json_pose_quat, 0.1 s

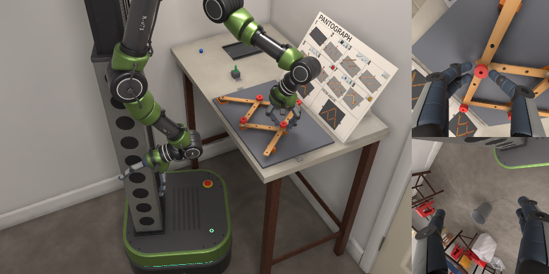R -81 -239 718, -52 -11 -85, 85 -6 -52, 126, tips 0 -75 146, 12 74 147, -12 74 147. L 419 -126 858, 11 3 -99, -95 29 -10, 29, tips 0 24 146, 12 -23 147, -12 -22 146. Base. Camera 125 -1244 1869, 2 73 -69, 100 -6 -4
{"right": {"position": [-0.081, -0.239, 0.718], "rotation": [0.149, -0.688, -0.670, 0.235], "gripper": 0.126, "thumb": [0.000, -0.075, 0.146], "index": [0.012, 0.074, 0.147], "middle": [-0.012, 0.074, 0.147]}, "left": {"position": [0.419, -0.126, 0.858], "rotation": [0.053, -0.597, 0.800, -0.021], "gripper": 0.029, "thumb": [0.000, 0.024, 0.146], "index": [0.012, -0.023, 0.147], "middle": [-0.012, -0.022, 0.146]}, "base": [0.000, 0.000, 0.000]}

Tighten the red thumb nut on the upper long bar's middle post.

{"right": {"rotation": [0.148, -0.689, -0.670, 0.236]}, "left": {"position": [0.416, -0.126, 0.859], "rotation": [0.042, -0.803, 0.593, -0.032], "middle": [-0.012, -0.022, 0.147]}}
